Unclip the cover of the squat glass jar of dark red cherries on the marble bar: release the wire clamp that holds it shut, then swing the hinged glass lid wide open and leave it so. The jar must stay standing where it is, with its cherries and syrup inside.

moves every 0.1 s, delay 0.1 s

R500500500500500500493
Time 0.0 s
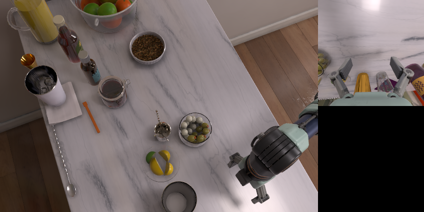C569 R554707274496599486548490413096e616675323

R496495506499508501500
R491487517497521501486
R485480527495533501500
R481477533493540502487
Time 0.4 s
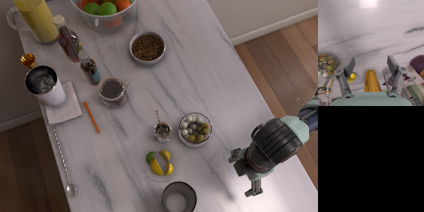C569 R551703279491598484528487405081e616676324

R479477535491543502500
R478477537489544501486
R476478538488544500500
R475480538487544500486
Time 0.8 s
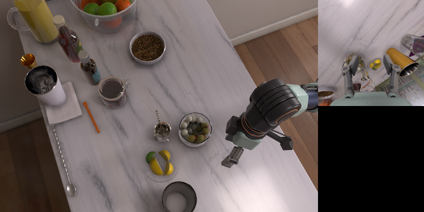C569 R542693295477595479465472410062e617676328

R474482538485543500500
R474483539483543499486
R473484539482541499500
R471485539480541499487
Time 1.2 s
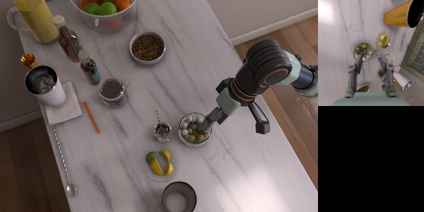C569 R531685312464590475420457459043e615676332

R472488538479540498500
R471490539478540497500
R471492538476538497500
R469493539474538498500
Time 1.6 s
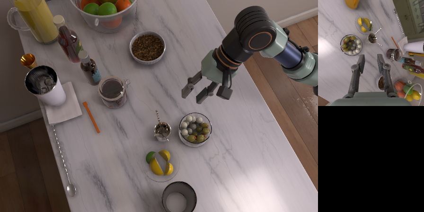C569 R518680329451583472413458527034e610675337

R470494538474536497500
R470495537473534496500
R472497534474531497500
R479499526480523498500
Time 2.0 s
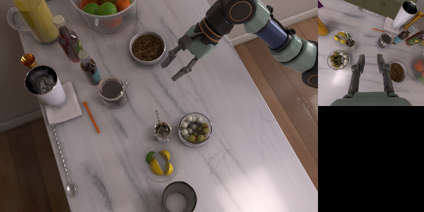C569 R505677345440574469441485579034e604672343

R486500516487515499500
R494500507495506500500
R499500500499501500500
hold
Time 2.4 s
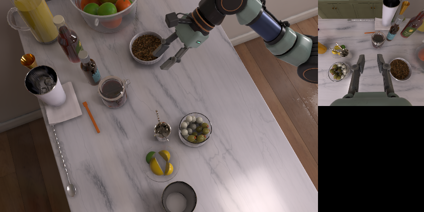C569 R500677351435570469457500590034e602671346

hold
hold
B501499500
B508493500
B519484500
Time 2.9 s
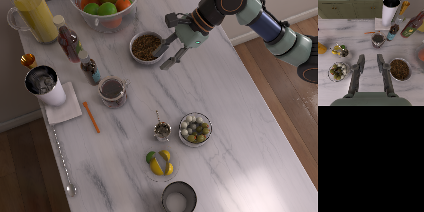C569 R500677351435570469457500590034e601671346

R498499501 B526477500
B525478500
B516486500
hold
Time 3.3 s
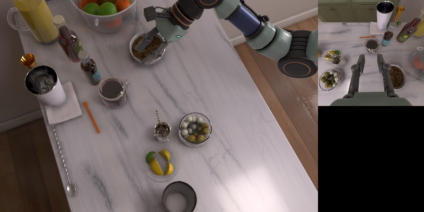C569 R486677356435570469457500590034e590671350

hold
hold
hold
hold
hold
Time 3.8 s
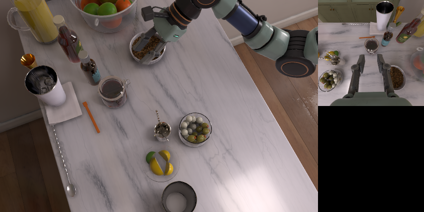C569 R486677356435570469457500590034e588671351

R500504500e500504500
R500512500e500512500
R500519500e500519500
R500524500e501522500
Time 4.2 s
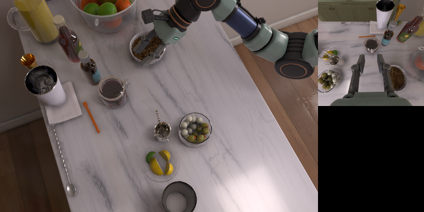C569 R486681356435570469457500590034e588673351

R500527500e502522499
R500524500e501521499
R500520500e500520500
R500519500e500520500
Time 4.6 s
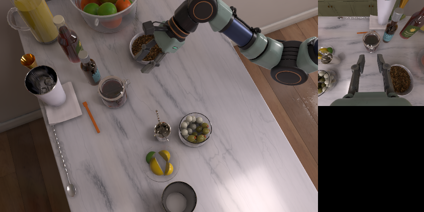C569 R486692356435570469456500590034e589683351

R501518500e500520500
R500519500e500520500
R500518500e499519500
R500511500e497517501
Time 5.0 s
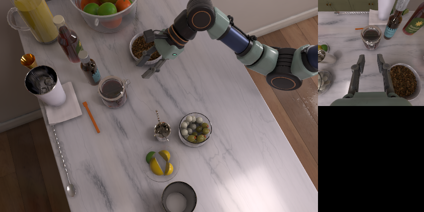C569 R486700356435570469457500590034e589692351

hold
hold
hold
hold
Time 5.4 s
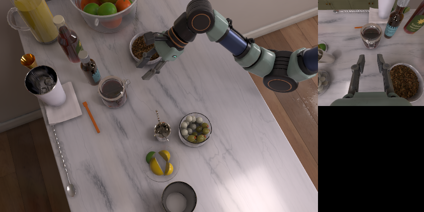C569 R486702356435570469457500590034e588696351

hold
R489510496501500498496
R479519491502500496500
R477517490502500496500
R482513492502500497500
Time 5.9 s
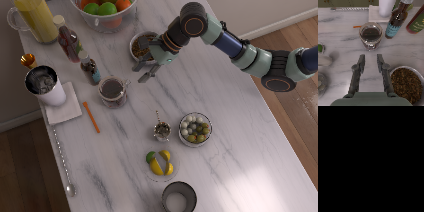C569 R482706354438572470456500590030e585695351

R489508495
R495503497
hold
hold
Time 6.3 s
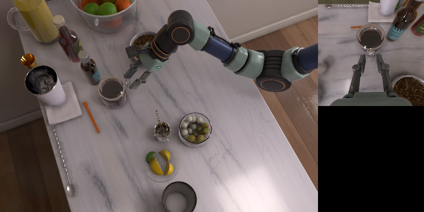C569 R476710351440574471456500590030e581693350

R500500500500501500478
hold
hold
hold
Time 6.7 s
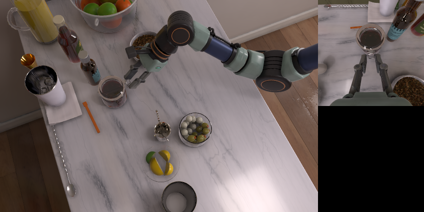C569 R476710351439574471457500590018e581693350

hold
hold
hold
R500502500
